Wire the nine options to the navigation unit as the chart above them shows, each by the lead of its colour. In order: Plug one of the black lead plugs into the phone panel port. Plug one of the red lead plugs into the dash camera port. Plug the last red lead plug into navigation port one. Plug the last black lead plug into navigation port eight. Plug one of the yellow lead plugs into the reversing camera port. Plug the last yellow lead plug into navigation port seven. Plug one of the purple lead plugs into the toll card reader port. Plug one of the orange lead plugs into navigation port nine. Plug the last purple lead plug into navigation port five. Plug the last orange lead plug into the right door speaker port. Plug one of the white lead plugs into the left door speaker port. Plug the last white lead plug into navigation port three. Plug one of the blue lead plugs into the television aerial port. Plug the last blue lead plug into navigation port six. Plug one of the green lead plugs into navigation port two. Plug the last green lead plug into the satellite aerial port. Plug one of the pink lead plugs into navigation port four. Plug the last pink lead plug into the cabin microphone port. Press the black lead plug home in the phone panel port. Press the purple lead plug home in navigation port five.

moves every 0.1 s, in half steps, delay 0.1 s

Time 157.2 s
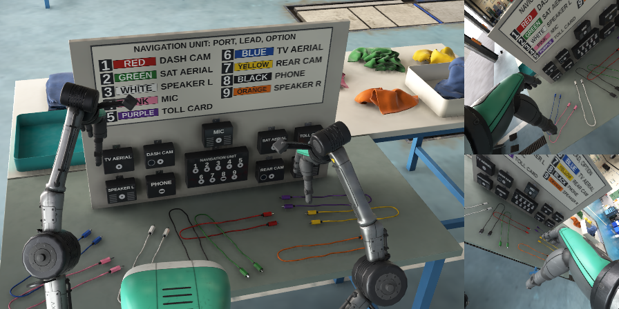C535 R547710527500600500489500599096t515488623i521606624m504606625r487607622l472604602e584731470 L426697541500600500510500401096t515512623i521394624m504394625r487393622l472396602e411716469

hold
Lm500502500
Li498500500m500519499r500511501l500502501
Li496500500m500544485r500542494l502524507
Li495500500m502555462r502563467l506554496
Lm502540457r503550448l507561468
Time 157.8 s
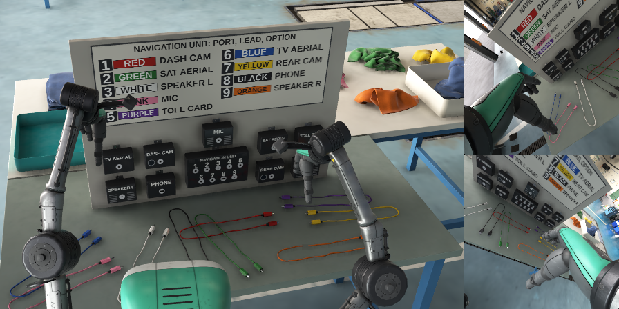C535 R547710527500600500489500599096t515488623i521606624m504606625r487607622l472604602e584731470 L426697541500600500510500401085t515512623i518395624m504428617r487423620l473411608e411716469

Li498500500m502517469l505538455
Ll501511465
Lm500501494l500500486
Lm500500496r500500495l501500495
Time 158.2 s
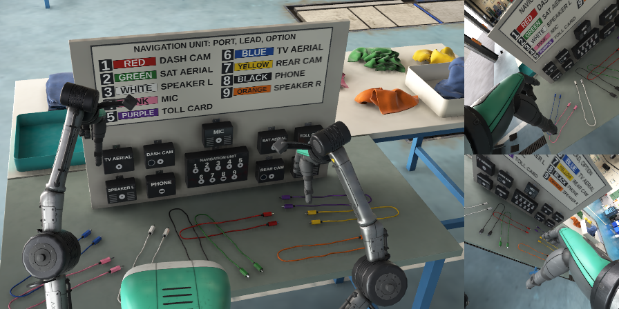C535 R547710527500600500489500599096t515488623i521606624m504606625r487607622l472604602e584731470 L426697541500600500510500401072t515512623i515395624m506456578r490460571l478462564e411716469

Rm500498500 Ll501499497
Ri498500500m500481499r500489501l500498501 Ll500499497
Ri496500500m500456485r500458494l502476507 Ll500499499
Ri495500500m502445462r502437467l506446496
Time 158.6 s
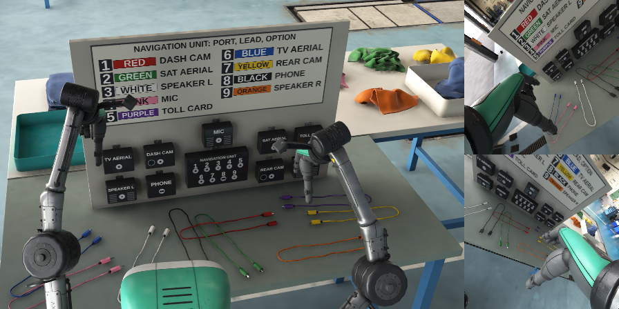C535 R547710527500600500489500599096t515488623i520606624m504594625r487599622l472602603e584731470 L426697541500600500510500401072t515512623i515394624m506456575r490460566l479461560e411716469

Rm502460456r503450448l507439468
Ri498500500l505462455
Rl501489465
Rm500499494l500500486
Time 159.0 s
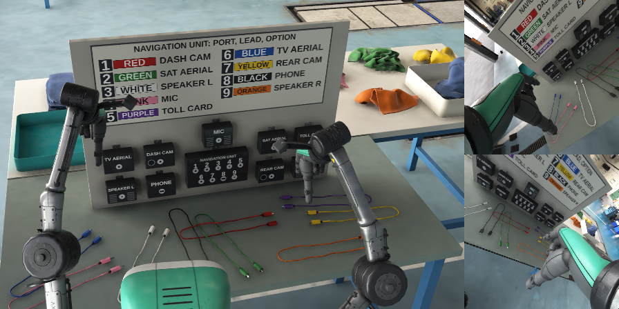C535 R547710527500600500489500599071t515488623i516605624m506544580r490540572l479537570e584731470 L426697541500600500510500401072t515512623i515394624m506456575r490460566l479461560e411716469

Rm500500495r500501495l501500495
R500492496l501501497 L500492496e502496500
R501478494502500500500l500501497e500484498 L501476492502500500500e504486500
R501462490r500500499l500501499e500468496 L501460490e508470499
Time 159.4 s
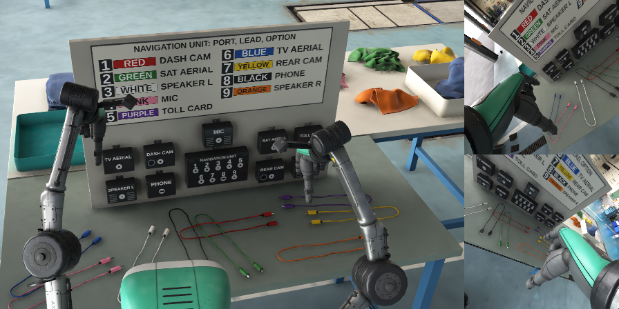C535 R547709527500600500489500599072t515488623i515605624m506544574r490540567l479538561e584731470 L426696541500600500510500401072t515512623i515394624m506456575r490460566l479461560e411715469

R499450490e499456496 L501448490e521454493
R499442494e492448497 L501440492e547438482
R500444498e492448497 L500442498e566430470
R502450502500500500500e494452497 L502450502e550436472
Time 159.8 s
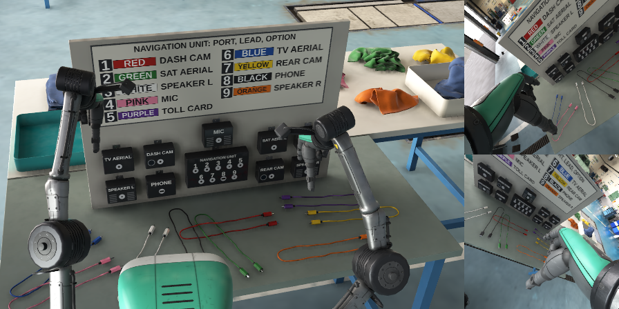C535 R547698525500600501489499599072t515488623i515606624m506544574r490540566l479539560e583722469 L426684539501600501510501401072t515512623i515394624m506456575r490460566l479461560e417706467

R502456502e498458498 L500454504e518446482
R498456502e496456498 L497454506e510450485
R498456502e496456498 L498454504e508452487
R498456504e494456499 L501442492502500500500e504448482
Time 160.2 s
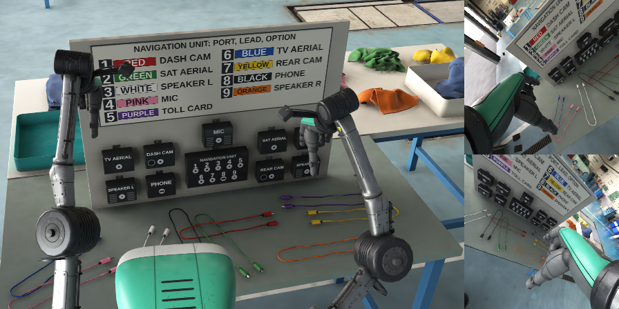C535 R548688526500600501489499599072t515488623i515606624m506544574r490540566l479539560e582711469 L426675539500600502510502401072t515512623i515394624m506456575r490460566l479461560e424693462

R500458504e494458499 L503428478504500500500e503444476
R499466506e498462498 L503428472504500500500e503442474
R499480506498500500500e504472497 L502450480e502454484
R501494506e502488500 L501478492
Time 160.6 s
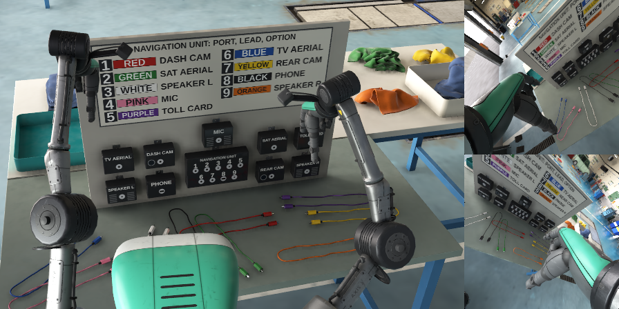C535 R547680526500600501488499599072t515488623i515606624m506544574r490540566l479539560e581702468 L427661535500600504510504401072t515512623i515394624m506456575r490460566l479461560e425681458

R501502506
hold
hold
hold
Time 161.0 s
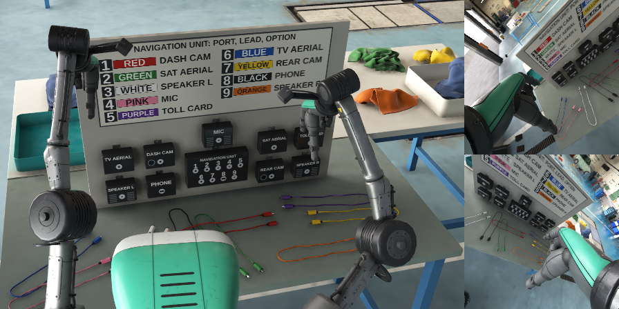C535 R547681528500600499489501599072t515488623i515606624m506544574r490540566l479539560e582701468 L427661535500600504510504401072t515512623i515394624m506456575r490460566l479461560e425678457

Le483504504
L500498498502500502500
L498504504
L497508508498500504500
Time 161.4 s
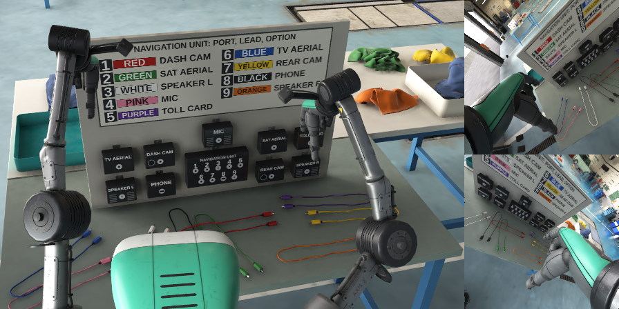C535 R548680527500600500488500599072t515488623i515606624m506544574r490540566l479539560e582701468 L427660535499600505510505401072t515512623i515394624m506456575r490460566l479461560e422679458

L499514512497500508500
L503518512497500512500
L498526518496500514500
L497534522494500515500
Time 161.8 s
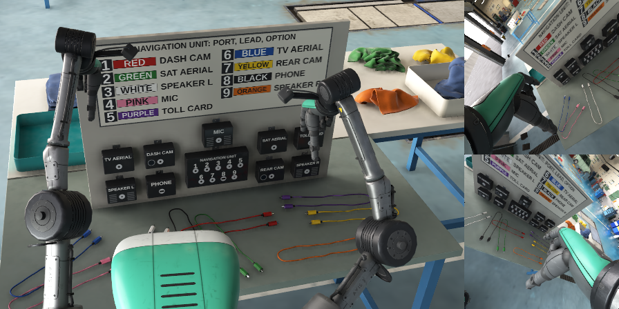C535 R548680527500600500489500599072t515488623i515606624m506544574r490540566l479539560e582701468 L426663537494600503510503401072t515512623i515394624m506456575r490460566l479461560e422681460

L499542526494502519500
L500552530491502521500
R500500500 L500562532489502523500e487526525
L504574533485504526500e489528523
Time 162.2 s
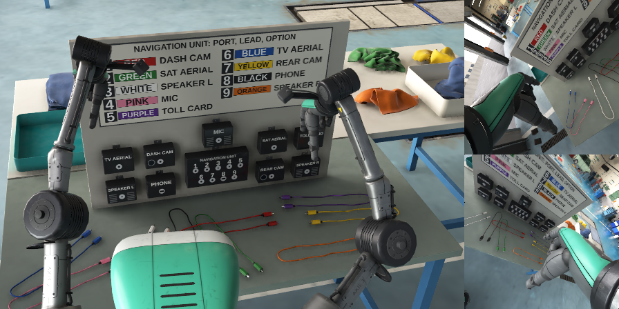C535 R547680527500600500489500599072t515488623i515606624m506544574r490540566l479539560e582701468 L425674543479598497509499400072t515512623i515394624m506456575r490460566l479461560e419686465

L504588533482506530500e482536528
L502600532480510530500e478542532
L500606532482512530500e472544529
L497594528486518531500e467544524
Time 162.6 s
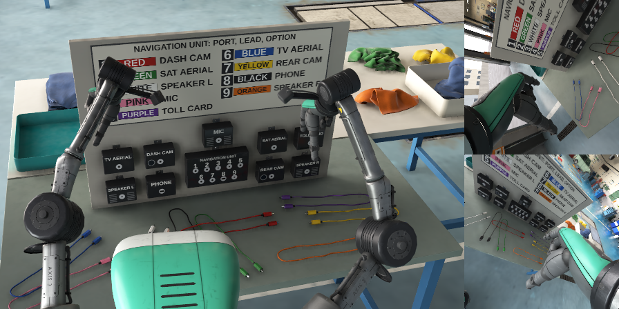C535 R547680527500600500489500599072t515488623i515606624m506544574r490540566l479539560e582701468 L425693550458590486505487401072t515512623i515394624m506456575r490460566l479461560e416693471

L495574524491524527500e465542520
L492560519495528526500e458546515
L492556517499532526500e452548512
L494556513501534526500e449550508
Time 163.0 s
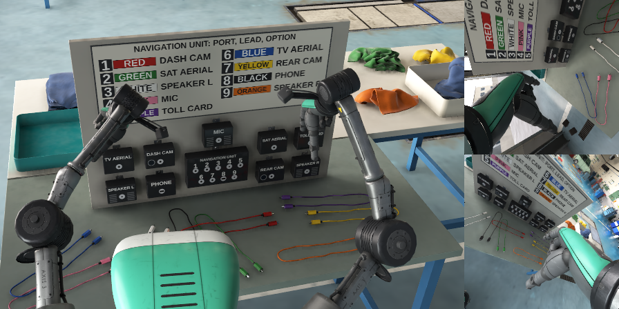C535 R547680527500600500488500599072t515488623i515606624m506544574r490540566l479539560e582701468 L423708555438578491491481402072t515512623i515394624m506456575r490460566l479461560e408702475

L495556509501534526500e449550504
L497556506503534527500e449556504
L500552498505536527500e448560498
L503550490507538527500e448556494
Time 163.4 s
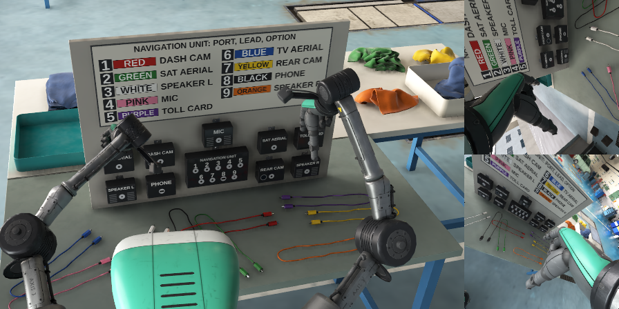C535 R547680527500600500488500599072t515488623i515606624m506544574r490540566l479539560e582701468 L422720558424564510470479407072t515512623i515394624m506456575r490460566l479461560e397713476

L504546482508538529500e447558487
L509542477510538530500e450560484
L512538469510536530500e452560480
L516522470518540532500e453554474
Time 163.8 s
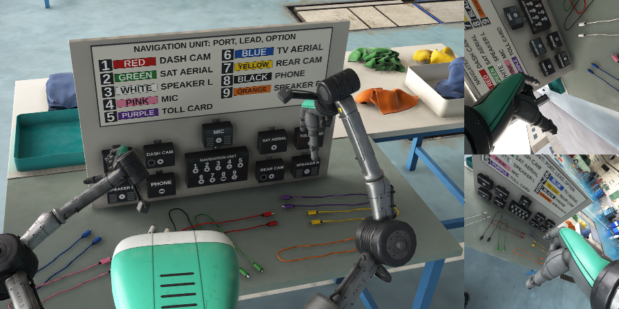C535 R547680527500600500488500599072t515488623i515606624m506544574r490540566l479539560e582701468 L423728555419545536450477417072t515512623i515394624m506456575r490460566l479461560e386726474

L520476500537544531500e457534471
L523422539553544525500e467508474
L525388556560544523500e476490479
L530378550559544529500e480484481
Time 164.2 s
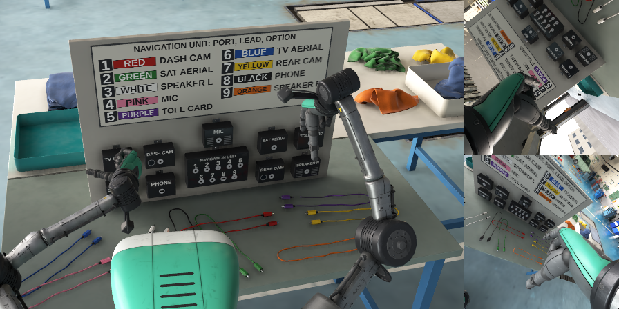C535 R547680527500600500488500599072t515488623i515606624m506544574r490540566l479539560e582701468 L427719559428513569430487430072t515512623i515394624m506456575r490460566l479461560e378733468

L536374535558544537500e482482482
L542368515561540548500e486480484
L551364498567536561500e490478487
L560372483568532571500e493476489
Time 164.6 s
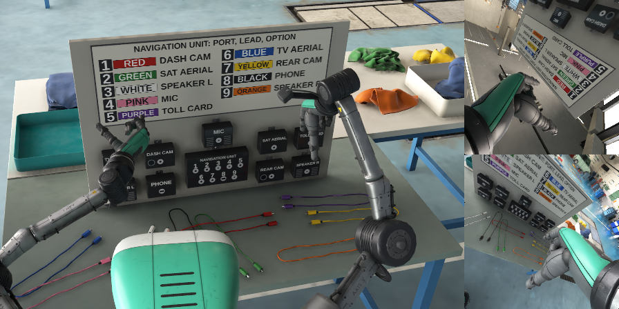C535 R547680527500600500489500599072t515488623i515606624m506544574r490540566l479539560e582701468 L436690565455462581415490448072t515512623i515394624m506456575r490460566l479461560e374729465

L568394472565528581500e497474492
L573424465560524586500e497476492
L571456462555520589500e499480494
L565486466551516593500
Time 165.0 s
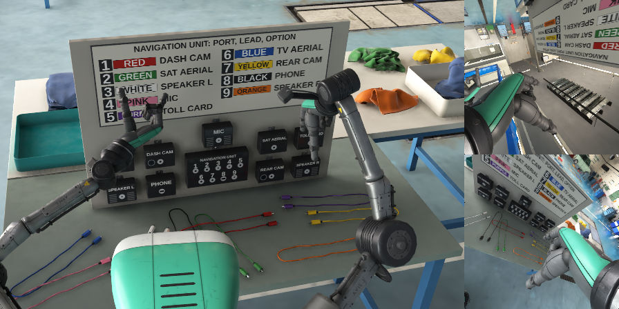C535 R547680527500600500489500599072t515488623i515606624m506544574r490540566l479539560e582701468 L453669558506418557420462454072t515512623i515394624m506456575r490460566l479461560e373724463

L554514474545512596500
L540538483537506595500e497474492
L523556495531502594500
L501572506525500594500e499480492
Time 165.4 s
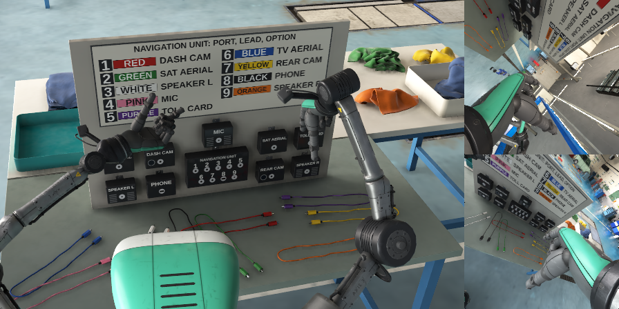C535 R547680527500600500488500599072t515488623i515606624m506544574r490540566l479539560e582701468 L466674551565430530454433442072t515512623i515394624m506456575r490460566l479461560e373720461

L480578514519498593500e501478492
L459584519513494590500e501478492
L439582523507490588500e501480492
L420574524504486583500e501480492
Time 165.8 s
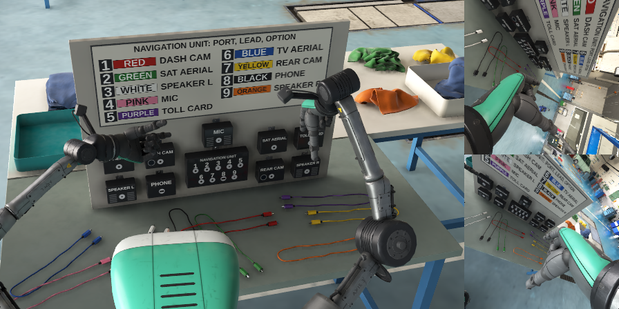C535 R547680527500600500489500599072t515488623i515606624m506544574r490540566l479539560e582701468 L462693554595482525504427432072t515512623i515394624m506456575r490460566l479461560e373716459

L407572519498484578500e497486490
L405578506495486576500e493494489
L411590487491492575500e490498487
L421602468487498575500e486508486
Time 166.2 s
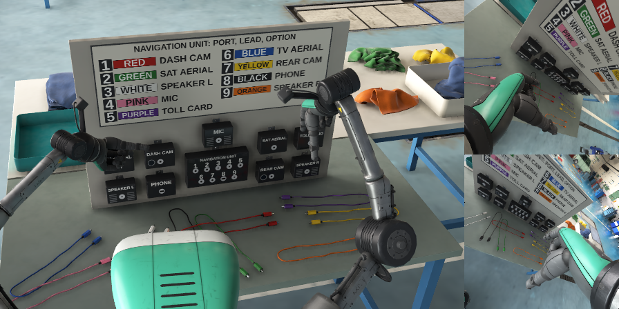C535 R547680527500600500488500599072t515488623i515606624m506544574r490540566l479539560e582701468 L442712557587536534549442435072t515512623i515394624m506456575r490460566l479461560e372714457

L425602456483500570500e483518488
L427590453484502565500e483518488
L429576453485502559500e484512484
L433562453485500553500e487512488
